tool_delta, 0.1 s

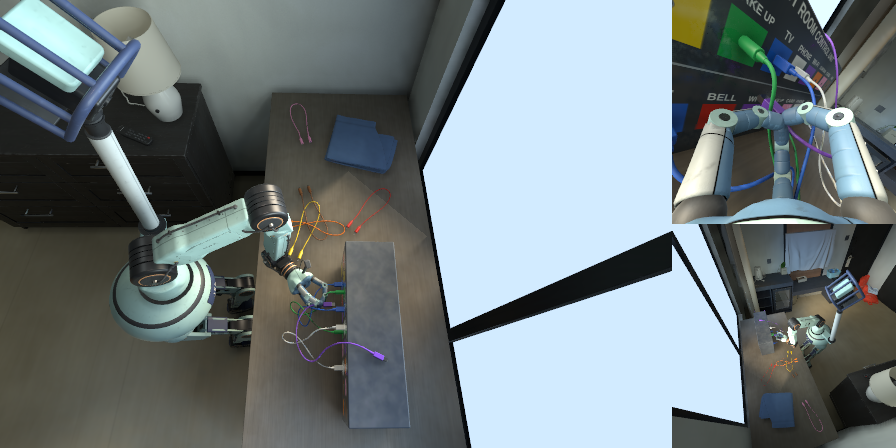R 6 1089 242, 69 -8 -72, -72 -2 -69, 1, tips 0 -8 131, 9 1 135, -8 2 135. Base. Camera 1208, 4 89 45, 100 -5 0

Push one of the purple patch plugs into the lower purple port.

R464505507500499500499t500505496i484495488m515494489 B500500500
